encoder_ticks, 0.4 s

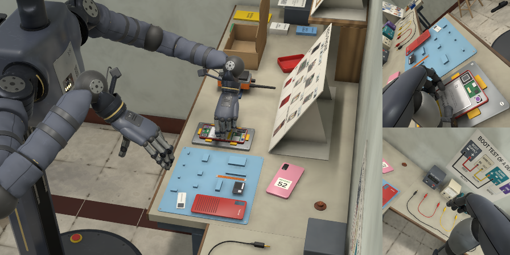R joints 74 73 -44 133 76 -95 54, 430 -281 366, 0 0 -100, 100 0 0, 96, tips 15 -12 123, 21 106 124, 4 106 125, -13 107 122, -28 104 102. L joints 34 45 -41 77 91 -78 -78, 496 274 21, -3 1 -100, 1 100 1, 19, tips 17 -23 106, 17 -70 107, 7 -43 73, -10 -40 65, -21 -39 58. Torso joints 746. Base. Camera 841 -1369 1339, -21 76 -61, 97 23 -4
2889,2873,1542,3566,2909,965,2666,96,15,-12,123,21,106,124,4,106,125,-13,107,122,-28,104,102,2440,2565,1585,2928,3086,1161,1156,19,17,-23,106,17,-70,107,7,-43,73,-10,-40,65,-21,-39,58,746,0,0,2048

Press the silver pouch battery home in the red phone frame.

2888,2873,1542,3566,2908,966,2665,96,15,-12,123,21,106,124,4,106,125,-13,107,122,-28,104,102,2425,2566,1590,2933,3080,1185,1138,16,17,-24,106,17,-70,108,7,-44,75,-11,-40,66,-21,-39,60,746,0,0,2048
